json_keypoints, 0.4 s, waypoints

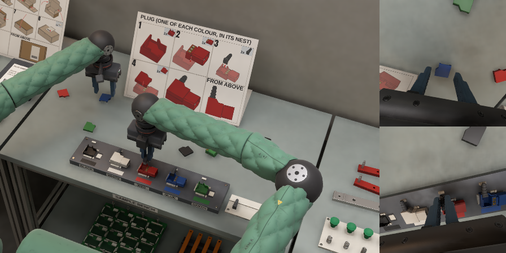R 728 111 58, 0 0 -100, -1 -100 0, 10. L 948 367 44, 0 0 -100, -12 99 0, 49. Base. Camera -426 -402 1532, 65 21 -73, 36 -93 5
{"right": {"points": [727.7, 110.8, 178.4, 727.7, 125.9, 58.4, 727.4, 95.6, 58.4]}, "left": {"points": [948.3, 366.8, 164.2, 944.0, 400.8, 44.2, 952.4, 332.5, 44.3]}, "base": [0.0, 0.0, 0.000]}

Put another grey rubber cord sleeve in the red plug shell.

{"right": {"points": [722.8, 119.9, 175.1, 724.4, 123.3, 54.7, 724.5, 103.4, 55.8]}, "left": {"points": [948.7, 367.4, 163.7, 943.5, 401.3, 43.7, 952.1, 333.0, 43.7]}, "base": [-0.5, -0.5, 0.000]}
